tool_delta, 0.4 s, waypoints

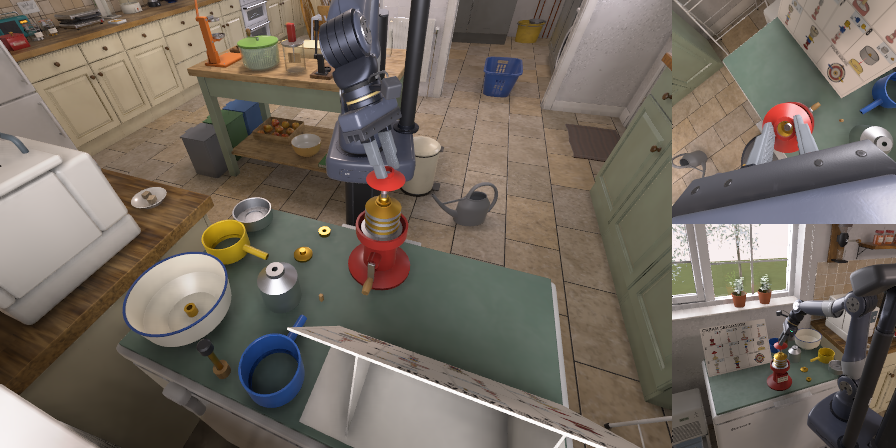R 81 336 500, 32 90 -29, -67 0 -74, 29. Base. Camera 645, -3 69 72, 100 5 0

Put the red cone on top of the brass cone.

R497501504500500500471 B500500500
